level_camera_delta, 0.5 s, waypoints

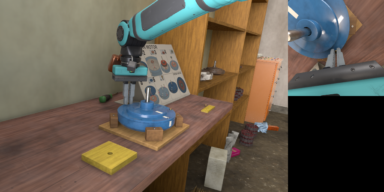R -40 221 752, -1 100 1, -94 0 -33, 7. Camera 297, 2 26 97, 100 -7 0

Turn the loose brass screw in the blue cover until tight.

R500500500501452500515
